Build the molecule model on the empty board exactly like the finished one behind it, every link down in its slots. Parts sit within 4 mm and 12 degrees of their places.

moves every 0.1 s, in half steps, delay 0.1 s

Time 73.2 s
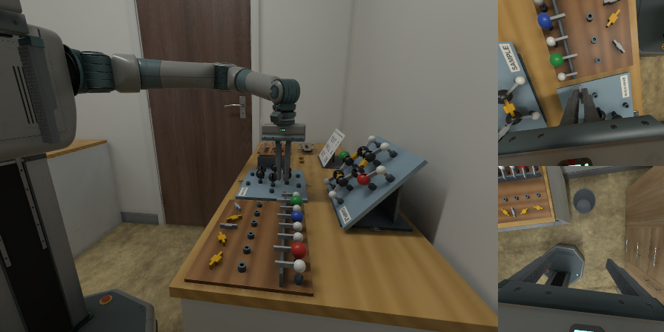C517 R425512319500600500459500409128e371436254 L526564439500600500403500524011e474481503

L527498624502492499500
L528498621500492500500
L526498615500492500500e473494540
L521498599502492499500e475494531
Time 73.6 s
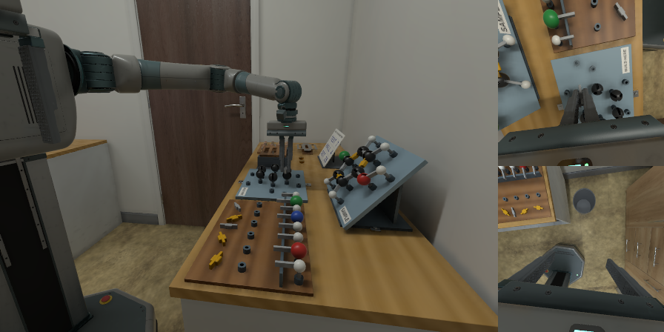C517 R425512319500600500459500409128e371436254 L531564460500600500402500520011e468482514

L517500577502494499500
L510504550502496499500
L505506526
L502506509
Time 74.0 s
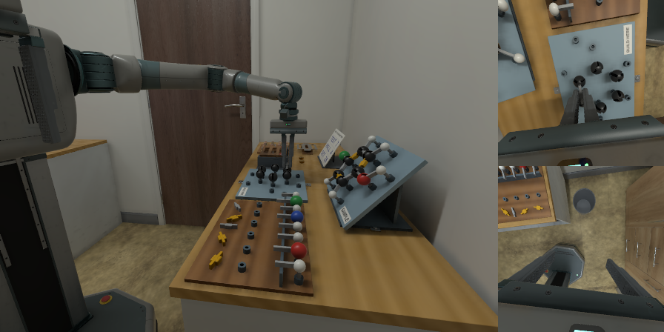C517 R425512319500600500459500409128e371436254 L534565473500600500401500517011e464481519

hold
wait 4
L496496498
L495496496
hold
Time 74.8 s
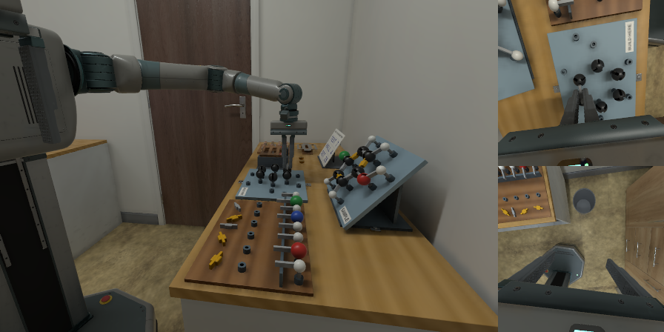C517 R425512319500600500459500409128e371436254 L534566473500600500401500516011e464482519

hold
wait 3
L498498501
L498502501500498500500
L498508501
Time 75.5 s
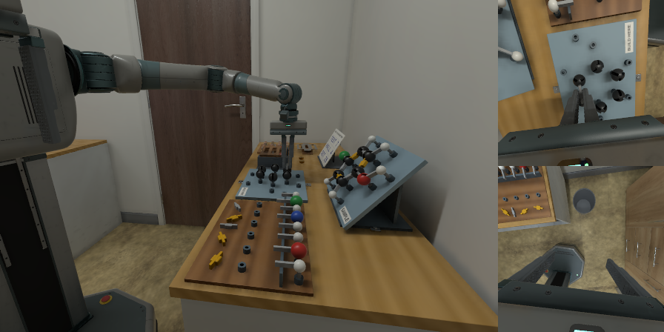C517 R425512319500600500459500409128e371436254 L534566473500600500401500516011e464482519

L497510500
L497510500
L497510500
L499510498
